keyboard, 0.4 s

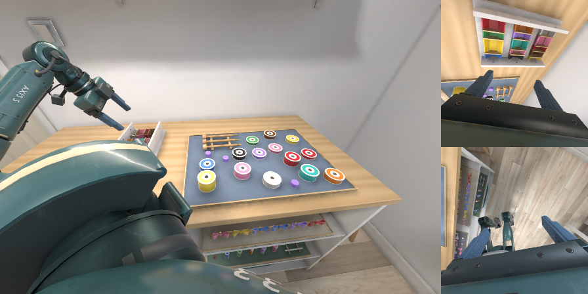R 458 78 -78, 0 100 0, 66 0 -75, 110. L -343 227 476, 33 88 34, -11 -32 94, 87. Base. Head 49 37. Camera 1185, 0 60 80, 100 0 0

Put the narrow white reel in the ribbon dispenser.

L> d89 f13 s25 k3 e14 l4 x15
